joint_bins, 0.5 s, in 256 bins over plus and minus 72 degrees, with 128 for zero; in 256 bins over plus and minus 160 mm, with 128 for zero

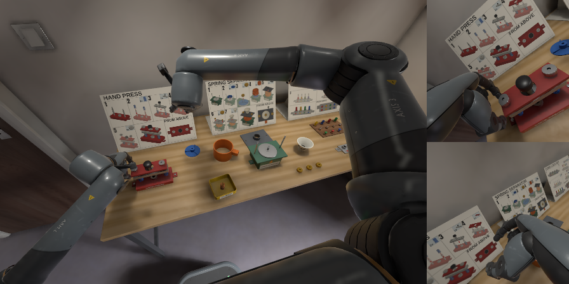R joints 94 54 -81 99 -124 71 -34, 638 -16 317, 47 53 -71, 60 -78 -19, 27, tips 17 17 123, 26 76 125, 6 44 75, -13 40 66. L joints 9 45 -28 122 16 -77 50, 537 223 120, 1 0 -100, -100 -8 -1, 18, tips 15 -26 122, 26 -77 126, 6 -44 75, -13 -40 66. Torso joints 700. Base. Head -14 47. Camera 127 -19 655, 66 -17 -73, -25 -97 0

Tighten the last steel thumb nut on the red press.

128 128 128 128 128 128 128 70 128 128 128 128 128 128 128 128 128 128 128 128 131 124 124 128 124 125 130 43 129 130 128 128 133 127 128 128 128 128 128 128 128 128 128 128 128 128
